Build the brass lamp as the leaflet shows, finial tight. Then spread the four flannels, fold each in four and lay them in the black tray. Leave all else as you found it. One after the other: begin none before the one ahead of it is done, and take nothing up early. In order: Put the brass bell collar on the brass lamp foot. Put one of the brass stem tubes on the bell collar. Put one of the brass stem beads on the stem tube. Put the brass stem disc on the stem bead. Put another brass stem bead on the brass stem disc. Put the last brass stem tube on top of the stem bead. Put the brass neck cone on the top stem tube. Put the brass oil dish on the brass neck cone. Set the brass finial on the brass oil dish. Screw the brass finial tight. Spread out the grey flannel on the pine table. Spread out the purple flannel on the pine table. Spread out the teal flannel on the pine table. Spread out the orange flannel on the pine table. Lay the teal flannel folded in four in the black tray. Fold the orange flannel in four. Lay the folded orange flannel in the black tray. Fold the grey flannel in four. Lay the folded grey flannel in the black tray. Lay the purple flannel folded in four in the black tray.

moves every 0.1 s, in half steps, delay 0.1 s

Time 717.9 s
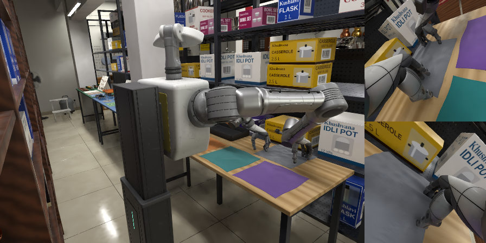C516 R652646537501600500586499552074t511506634i525596636m507596635r489590631e624548448 L608641566500600500400500510068t512492634i528407639m506410637r489409633e506573609

L516498509502482499500i497495497r500493499
L518498508500482500500m501496499r500496499
L519498510500480500500t500499500
L517498510502480499500
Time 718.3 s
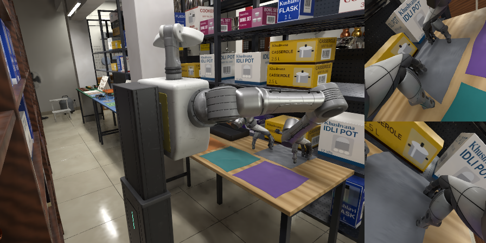C516 R652646537501600500586499552074t511506634i525596636m507596635r489590631e623548448 L612641568500600500400500496083t510499634i525400636m506400636r489400631e509576607

L516498509502482499500
L516498509500482500500t500499500i500501500
L516498509499482498500
L516500509501482497500
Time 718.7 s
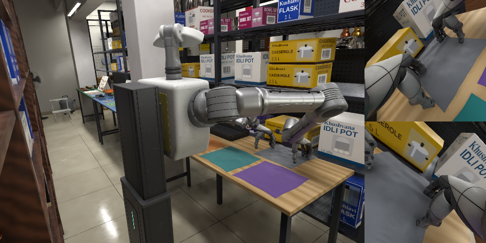C516 R652646537501600500586499552074t511506634i525596636m507596635r489590631e623548448 L616641571500600500402500481082t511498634i525400636m507400636r489400631e512578604

L517500510502482499500
L516498509500482500500
L516498509500482500500e522500485
L516498509502480499500
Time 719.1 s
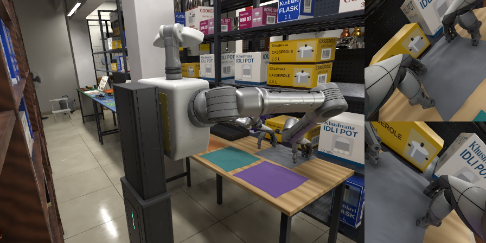C516 R652646537501600500586499552074t511506634i525596636m507596635r489590631e623548448 L620641573501600500405500468082t511498634i525400636m507400636r489400631e515579602

L516498509502480499500
L517498510500482500500
L517498510500482500500
L517498510502482499500
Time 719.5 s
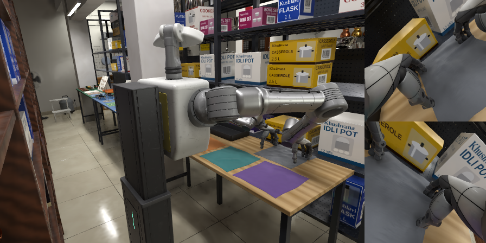C516 R652646537501600500586499552074t511506634i525596636m507596635r489590631e623548448 L624641576500600500411500454082t511498634i525400636m507400636r489400631e519581598

L513498506502486499500
L508498503500490500500
L503498503
hold
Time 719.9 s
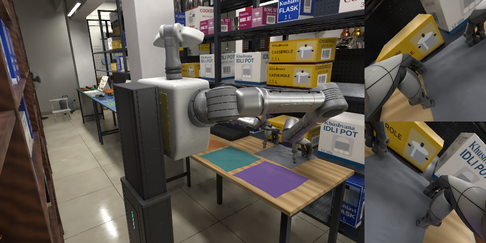C516 R652646537501600500586499552074t511506634i525596636m507596635r489590631e623548448 L627641577500600500416500446082t511498634i525400636m507400636r489400631e522581596

hold
hold
L497502499
L497506499
L499512498
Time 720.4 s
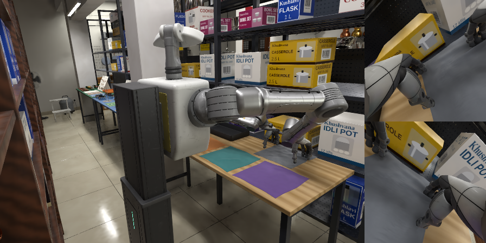C516 R652646537501600500586499552074t511506634i525596636m507596635r489590631e623548448 L627642577500600500416500446082t511498634i525400636m507400636r489400631e522582595

L500516500
L498516501
L497516499
L499514498
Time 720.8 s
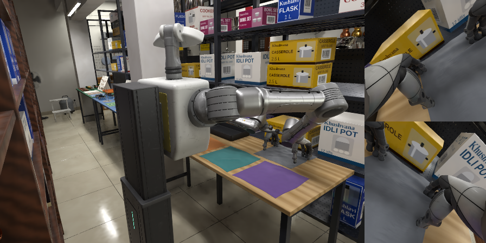C516 R652646537501600500586499552074t511506634i525596636m507596635r489590631e623548448 L627646577500600500416500446082t511498634i525400636m507400636r489400631e522584594

L499510498
L497504499
hold
hold
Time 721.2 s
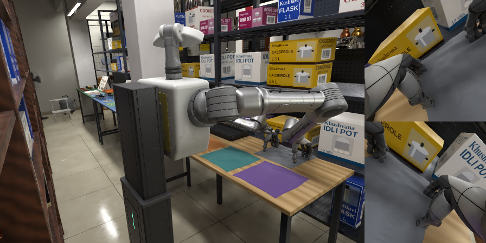C516 R652646537501600500586499552074t511506634i525596636m507596635r489590631e623548448 L627647577501600501416501446082t511498634i525400636m506400635r489400631e522584594

L497502499500500500500
L497502499501500497500
hold
hold
hold
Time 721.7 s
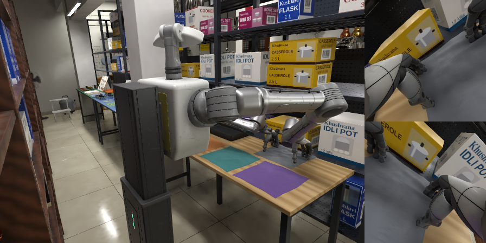C516 R652646537501600500586499552074t511506634i525596636m507596635r489590631e623548448 L627647577502600501416502446082t511498634i525400636m507400635r489400631e521585594

Rt500509500i500495500m500496500 Lt501495501i500502500m500503500r500504500
Rt501523499i499487500m500492500 Lt501494501i500504500m500505500r500505500
Rt503538494i499479498m499488499 Lt501494500r500505500
Rt503540490i499477496m499485498r500496500 Li500504500m500505500r500505500
Rt503532489i499477495m500483497r500493500 Li500504500m500505500r500505500
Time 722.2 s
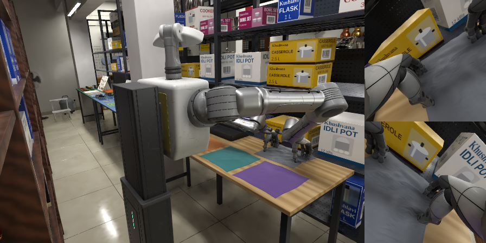C516 R652647537501600500586499552035t516533632i524581635m506586634r489590631e623548448 L627647577502600501416502446075t511495634i525404636m506404635r489405631e521585594

Rt501519493i499481496m500484498r500490500 Lt501494500i500504500m500505500r500505500
Rt499511497i499486497m500487499r500489500 Li500504500m500505500r500505500
Rt499509497i499487496m500490499r500489500 Lt501494501i500504500m500505500r500505500
Rt499511496i499485496m500491499r500489500 Lt501494501i500505500m500505500r500505500
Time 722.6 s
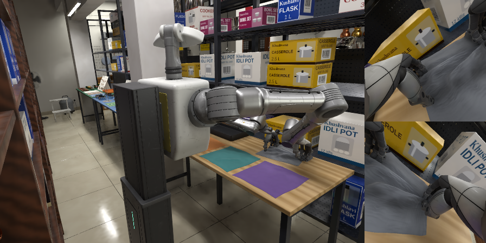C516 R652647537501600500586499552000t519552626i523566633m506568632r489578631e623548448 L627647577502600501416502446066t512492634i525409636m506410635r489412631e521585594

Rt500513495i499484495m500492499r500489500 Li500505500m500505500r500505500
Rt500514494i499483494m500491498r500491500 L498504501i500505500m500505500r500505500
Rt500516493i499482493m500490497r499494500 Li500505500m500505500r500505500
Rt501516492i499481493r499496500 Li500505500m500505500r500505500
